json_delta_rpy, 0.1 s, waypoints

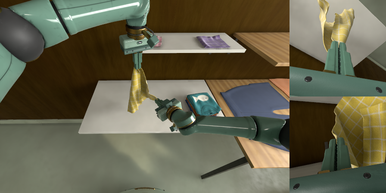R 508 -68 980, 82 42 -38, -50 85 -14, 2. L 540 31 1174, 5 3 -100, -43 90 0, 2. Base. Head 0 48. Camera 123 0 1444, 67 0 -74, 0 -100 0

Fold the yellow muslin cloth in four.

{"right": {"position": {"x": -9.1, "y": -12.7, "z": 17.1}, "rotation": {"roll": -7.0, "pitch": 4.2, "yaw": 5.8}, "grip": 0.00}, "left": {"position": {"x": -3.4, "y": 13.2, "z": -0.5}, "rotation": {"roll": 0.7, "pitch": -0.4, "yaw": -18.0}, "grip": 0.00}, "base": {"forward": 0.4, "left": -0.1, "turn_left": 0.0}, "head": {"pan": -0.2, "tilt": 0.0}}
